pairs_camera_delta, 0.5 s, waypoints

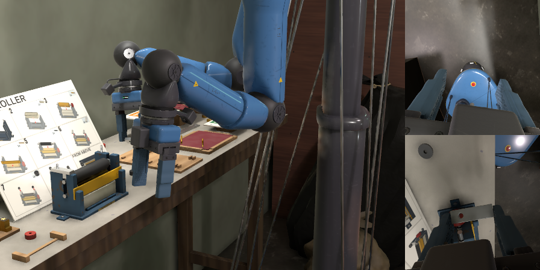R -188 4 1763, 7 100 4, 90 -5 -43, 57. L -99 96 1235, -11 98 18, -61 -21 76, 72. Camera 624, 0 -96 -27

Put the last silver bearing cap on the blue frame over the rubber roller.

R: position x=-66 y=+1 z=-57 rotation rx=+35.7 ry=+0.0 rz=-2.5 grip=-10 | L: position x=+1 y=+1 z=-2 rotation rx=+0.1 ry=+0.0 rz=+0.1
